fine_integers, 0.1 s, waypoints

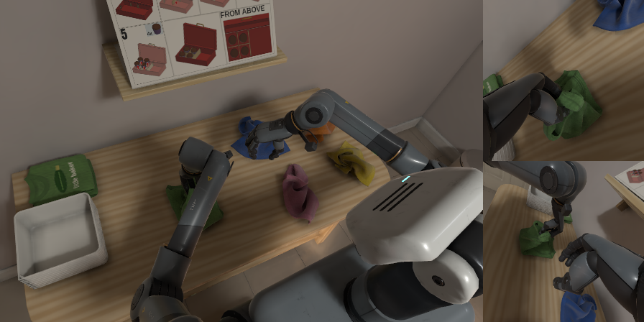R 506 -153 1003, 0 1 -100, 57 82 1, 35, tips 17 21 123, 26 72 125, 6 72 125, -15 72 121. L 524 39 883, -45 -1 -89, -89 -3 45, 2, tips 17 -42 121, 25 -61 125, 6 -61 124, -13 -56 121. Base. Camera 63 228 1757, 48 -33 -81, -45 -89 10
50577,-15349,100345,-9354,-29921,-201,3474,1659,2117,12340,2584,7237,12487,560,7245,12473,-1484,7219,12082,52407,3890,88291,19972,-19223,-4595,184,1671,-4226,12145,2473,-6066,12471,560,-6053,12361,-1335,-5567,12085,0,0,0

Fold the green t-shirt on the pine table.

50558,-15345,100403,-9422,-29868,-118,3473,1655,2092,12338,2541,7182,12481,560,7275,12469,-1440,7228,12077,53525,3882,87291,19769,-19053,-4769,0,2121,-7136,10540,2278,-3916,11560,560,-5146,11967,-1335,-5467,12085,-14,0,-1
